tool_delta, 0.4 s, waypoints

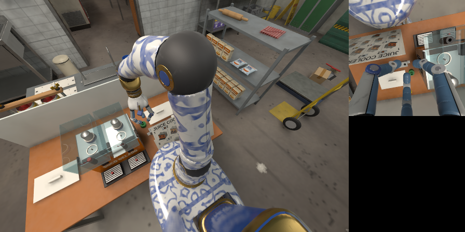R -155 531 330, 7 97 -21, -98 11 18, 29, tips 0 -22 146, 20 12 147, -19 11 147. Base. Camera 878, 0 84 55, 100 0 0

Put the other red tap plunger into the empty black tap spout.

R371478600498501510499t500500501i499500500m501500500 B500500500
